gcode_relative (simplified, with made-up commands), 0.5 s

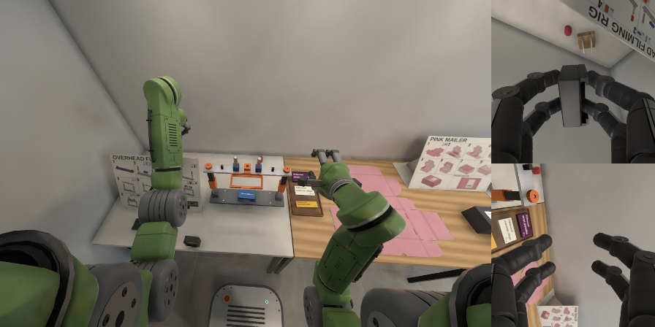R 458 -196 1250, 87 -1 -50, 50 2 87, 45, tips 18 -31 147, 18 31 147, -18 31 147, -18 -30 147. L 647 326 1200, 42 27 -87, -49 87 3, 24, tips 19 20 146, 18 -20 146, -18 -17 146, -18 15 145. Base. Camera 110 5 1664, 63 4 -77, 7 -100 0

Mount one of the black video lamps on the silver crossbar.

T1 G91 G1 X-0.1 Y-0.3 Z0.0 A0.0 B0.0 C0.0 S45.6
T2 G91 G1 X22.7 Y-119.9 Z3.4 A-6.6 B0.0 C11.5 S9.0
